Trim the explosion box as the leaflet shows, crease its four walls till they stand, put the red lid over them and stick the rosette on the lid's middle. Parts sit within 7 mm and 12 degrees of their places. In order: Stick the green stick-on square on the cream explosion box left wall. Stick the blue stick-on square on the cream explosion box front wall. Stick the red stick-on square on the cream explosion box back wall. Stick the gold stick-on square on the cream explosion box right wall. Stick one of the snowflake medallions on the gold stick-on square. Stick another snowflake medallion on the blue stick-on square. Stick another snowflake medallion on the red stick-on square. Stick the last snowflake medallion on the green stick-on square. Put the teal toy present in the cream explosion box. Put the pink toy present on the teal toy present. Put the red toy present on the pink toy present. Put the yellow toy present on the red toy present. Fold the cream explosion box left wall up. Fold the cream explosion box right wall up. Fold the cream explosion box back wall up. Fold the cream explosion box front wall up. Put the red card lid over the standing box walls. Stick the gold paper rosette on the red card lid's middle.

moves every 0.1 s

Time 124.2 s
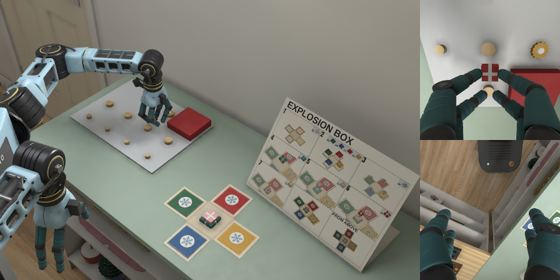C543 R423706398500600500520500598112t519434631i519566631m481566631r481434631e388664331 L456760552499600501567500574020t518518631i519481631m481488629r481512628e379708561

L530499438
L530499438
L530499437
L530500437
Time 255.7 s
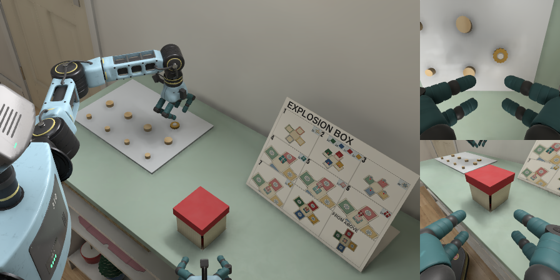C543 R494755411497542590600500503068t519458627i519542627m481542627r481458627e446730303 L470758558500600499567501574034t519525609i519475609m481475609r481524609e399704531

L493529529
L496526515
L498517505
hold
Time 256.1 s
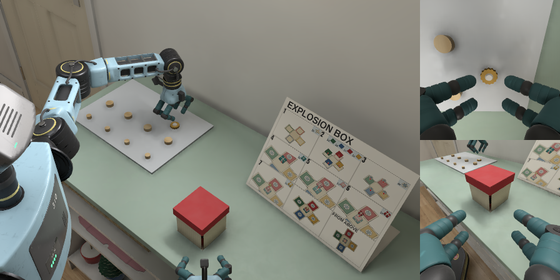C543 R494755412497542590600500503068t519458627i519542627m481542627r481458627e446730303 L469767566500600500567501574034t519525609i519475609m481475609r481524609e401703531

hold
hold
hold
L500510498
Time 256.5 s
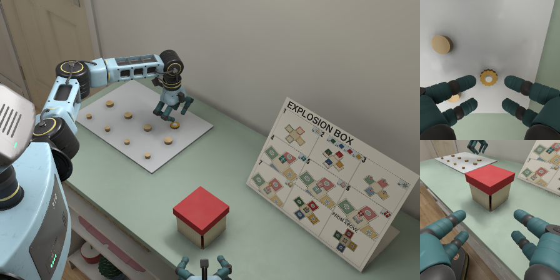C543 R494755411497542591600500503068t519458627i519542627m481542627r481458627e446730303 L469768566500600500567500574034t519525609i519475609m481475609r481524609e401703531

L500519497
L500525496
L499524497
L499520498
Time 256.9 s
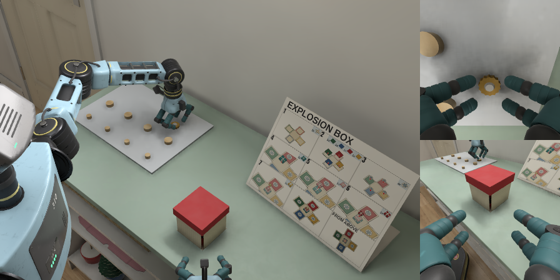C543 R494755412497542590600500503068t519458627i519542627m481542627r481458627e446730303 L469776565500600500567500574034t519525609i519475609m481475609r481524609e402703531

L499515499
L499509499
hold
L499502499
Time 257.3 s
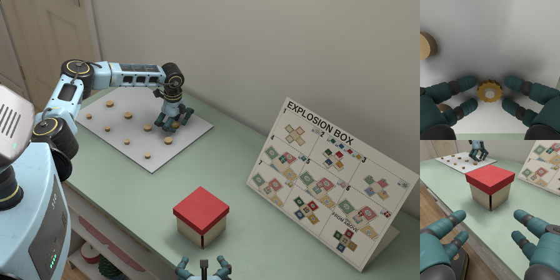C543 R494755411497542591600500503068t519458627i519542627m481542627r481458627e446730303 L469779565500600500567500574033t519525609i519476609m481475609r481524609e403703531

Lt500495500i500505500m500505500r500495500
hold
Lt500495500
Lt500495500i500505500m500504500r500495500
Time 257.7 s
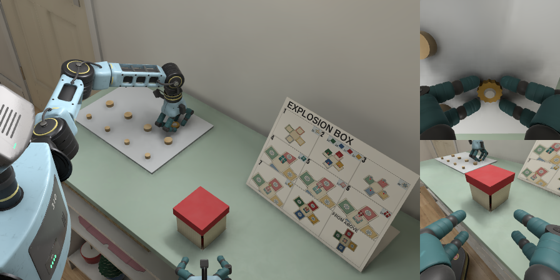C543 R494755411497542591600500503068t519458627i519542627m481542627r481458627e446730303 L469779565500600500567500574023t519520609i519480609m481480608r481520609e403703531

Lt500495500i500504500m500504500r500495500
Li500504501m500504501
Lt500496501i500504501m500504501r500496501
Lt500496501i500504501m500504501r500496501
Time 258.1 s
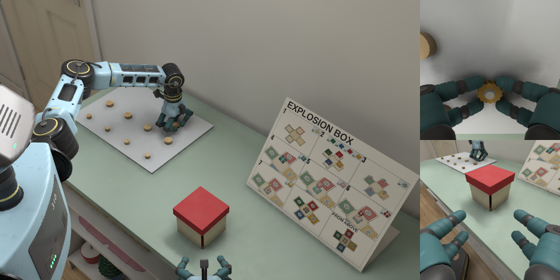C543 R494755411497542591600500503068t519458627i519542627m481542627r481458627e446730303 L469779565500600500567500574013t519514609i519485608m481485608r481515609e403703531

Lt500496501i500504501m500504501r500496501
Lt500499500i500500501m500502500r500498500
Lt500500499i500502499m500501499r500499499
Lt500499498i500503497m500503497r500497497
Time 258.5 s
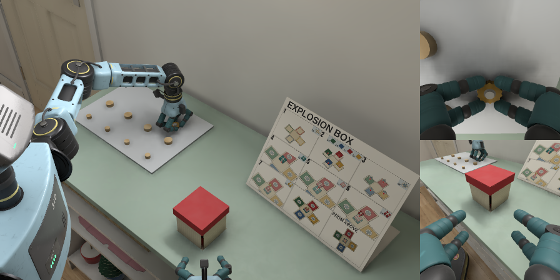C543 R494755411497542591600500503068t519458627i519542627m481542627r481458627e446730303 L469779565500600500567500574010t519513609i519487609m481486608r481513609e403703531

Lm500503498
hold
Li500502499r500498499
hold
hold
L499499499
hold
L499498499
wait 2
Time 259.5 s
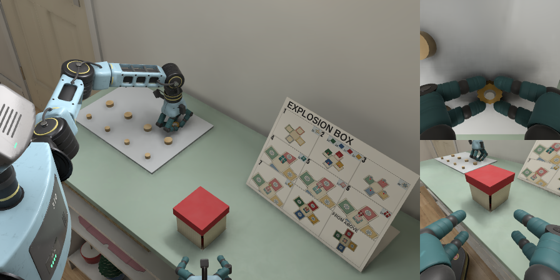C543 R494755412497542590600500503068t519458627i519542627m481542627r481458627e446730303 L469779565500600500567500574009t519512608i519487608m481487608r481513608e403703531

L499496499m500502499
L499486499
L499474499
L499459499
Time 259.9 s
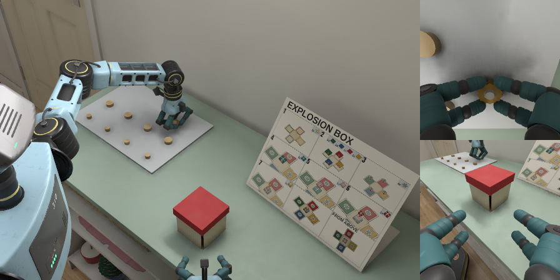C543 R494755412497542591600500503068t519458627i519542627m481542627r481458627e446730303 L469775565500600500567500574009t519512608i519487608m481487608r481513608e402703531

L499447499e493502499
L500440496e497502500
L502439490
L505452473
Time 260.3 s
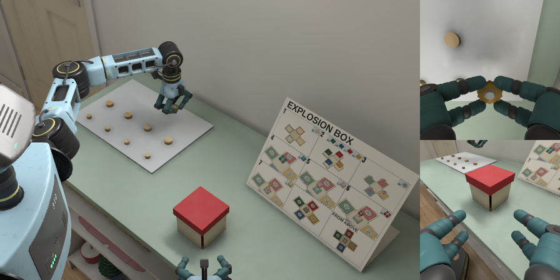C543 R494755411497542591600500503068t519458627i519542627m481542627r481458627e446730303 L469757564501600501567499574009t519512608i519487608m481487608r481513608e399703531

L509469455t500499500
L512485441499500501500
L514494435
L514498433
